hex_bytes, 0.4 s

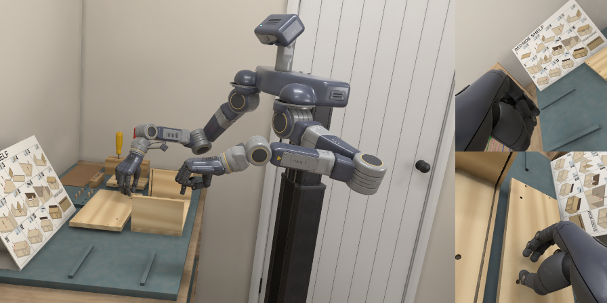R -305 592 1557, 2 100 1, -41 2 -91, 20, tips 15 29 124, 24 64 125, 6 64 125, -10 40 66, -22 39 59. L -78 422 1148, -42 91 0, 91 42 -1, 0, tips 21 -44 80, 18 -48 125, 6 -44 74, -10 -40 66, -22 -39 60. Base. Camera 678, 3 25 97, 99 -10 0

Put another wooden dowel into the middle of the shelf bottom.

3A7A1B80081980DB08CBC800800800800800800800800800800800800800800800800800800800800800FFF800800800800800800800800800800800800800800800800800800
